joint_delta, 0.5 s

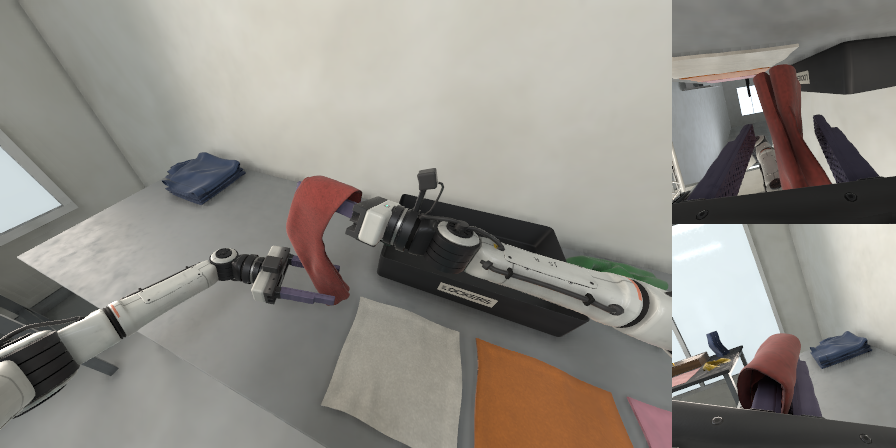R joints 63 38 -78 114 -13 -7 108, 492 98 330, 41 91 5, 82 -34 -45, 5. L joints 33 41 -55 80 143 -62 77, 438 46 107, -5 -99 -10, 100 -5 0, 71. Torso joints 391. Base. Head 6 43. Camera 152 8 566, 73 7 -68, 10 -100 0

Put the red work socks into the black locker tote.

R500500500500500500500502 L500480491515483530512500 B500500500 E501500
